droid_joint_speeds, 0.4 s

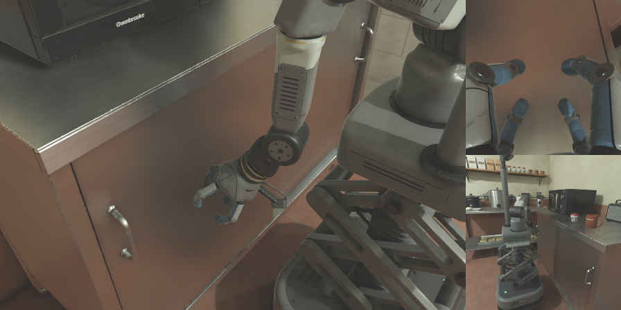R joints -61 57 120 43 -33 -48, 289 309 627, 54 21 -81, 28 87 41, 54, tips 0 -34 123, 33 0 123, 0 34 124, -33 0 123. Torso joints 91. Camera -104 715 1213, 50 -59 -64, -77 -64 -1

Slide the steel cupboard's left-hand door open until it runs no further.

[-0.45, 0.17, -0.72, 1.08, 0.09, -0.85, 0.57, 0.000, 0.000, 0.000, 0.000, 0.000, 0.000, 0.000, 0.000, 0.000, 0.000, 0.000, 0.000, 0.000]
